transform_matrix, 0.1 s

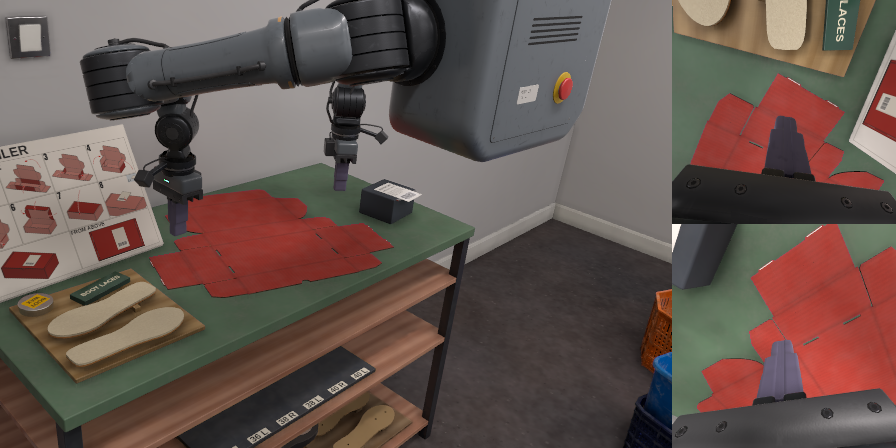R 480 -184 121, 0 0 -100, -83 56 0, 0. L 480 263 121, 0 0 -100, 100 10 0, 0. Base. Camera -555 872 707, 63 -65 -42, -68 -73 9
right matrix: -0.564 -0.826 0.001 0.480 -0.826 0.564 0.000 -0.184 -0.001 -0.001 -1.000 0.121; gripper: 0.000
left matrix: -0.097 0.995 0.003 0.480 0.995 0.097 0.003 0.263 0.003 0.003 -1.000 0.121; gripper: 0.000
base: 0.000 0.000 0.000

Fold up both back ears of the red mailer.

right matrix: -0.564 -0.826 0.001 0.459 -0.826 0.564 0.000 -0.184 0.000 -0.001 -1.000 0.114
left matrix: -0.097 0.995 0.002 0.472 0.995 0.097 0.003 0.263 0.003 0.003 -1.000 0.114
